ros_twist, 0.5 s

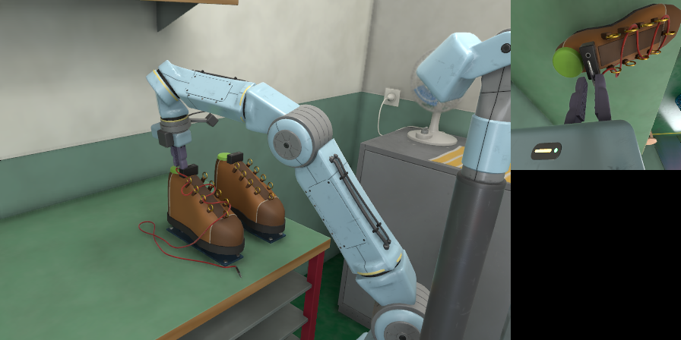R 597 129 205, 0 -16 -99, -100 -2 0, 13. Base. Camera -193 708 563, 64 -68 -36, -71 -70 5

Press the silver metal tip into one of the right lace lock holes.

twist: {linear: {x: -0.005, y: 0.025, z: -0.005}, angular: {x: -1.11, y: -0.01, z: 0.00}}
gripper: {position: 0.013}
cmd_vel: {linear: {x: 0.000, y: 0.000}, angular: {z: 0.000}}
